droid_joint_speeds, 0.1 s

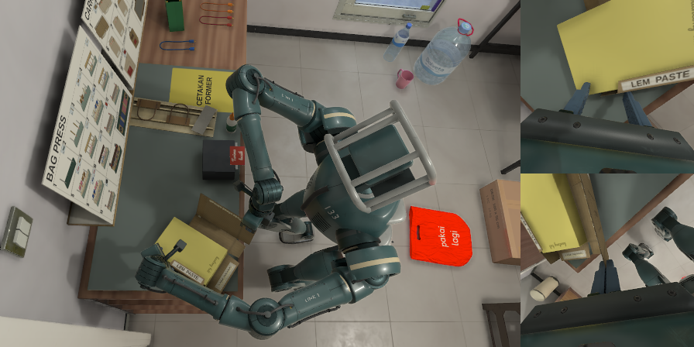R joints 121 17 -99 119 -73 69 -40, 326 28 131, 15 16 -98, -64 -74 -22, 1. L joints 96 16 -98 52 115 -83 54, 592 76 67, -8 -30 -95, -36 90 -25, 60. Torso joints 264. Base. Camera 488 319 1259, -18 -37 -91, -98 18 12

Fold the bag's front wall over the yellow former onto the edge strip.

[-0.04, -0.16, 0.06, -0.38, 0.29, 0.24, -0.27, 0.97, 0.00, 0.00, 0.00, 0.00, 0.00, 0.00, -0.01, 0.46, 0.000, 0.000, 0.000, 0.00]
